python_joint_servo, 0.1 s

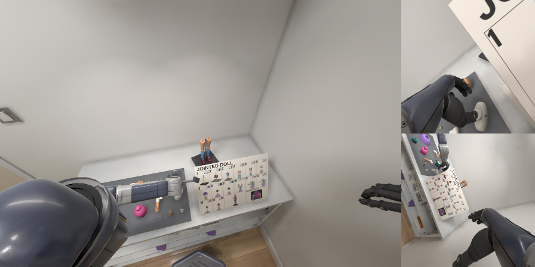R joints 91 65 -45 114 98 -101 -49, 358 -363 495, 30 -17 -94, 51 86 0, 96, tips 15 -12 123, 21 106 124, 4 106 125, -13 107 122, -28 104 102. L joints 76 49 -128 96 0 -65 97, 415 277 105, 0 -1 -100, -83 -55 0, 41, tips 15 -19 125, 24 -75 126, 7 -75 125, -10 -40 66, -21 -39 59. Torso joints 722. Base. Camera 110 30 850, 69 27 -68, 36 -93 0
right.servo_j([1.588, 1.142, -0.781, 1.982, 1.705, -1.757, -0.860])
right.gripper.move(0.096)
right.move_thumb(0.015, -0.012, 0.123)
right.move_index(0.021, 0.106, 0.124)
right.move_middle(0.004, 0.106, 0.125)
right.move_ring(-0.013, 0.107, 0.122)
right.move_little(-0.028, 0.104, 0.102)
left.servo_j([1.320, 0.856, -2.230, 1.680, 0.001, -1.140, 1.686])
left.gripper.move(0.041)
left.move_thumb(0.015, -0.019, 0.125)
left.move_index(0.024, -0.075, 0.126)
left.move_middle(0.007, -0.075, 0.125)
left.move_ring(-0.010, -0.040, 0.066)
left.move_little(-0.021, -0.039, 0.059)
torso.move(0.722)
base.move(0.000, 0.000, 0.000)

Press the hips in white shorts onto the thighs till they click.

right.servo_j([1.588, 1.141, -0.782, 1.982, 1.704, -1.757, -0.860])
left.servo_j([1.368, 0.813, -2.292, 1.647, -0.065, -1.146, 1.754])
left.move_index(0.024, -0.076, 0.126)
left.move_middle(0.007, -0.076, 0.125)
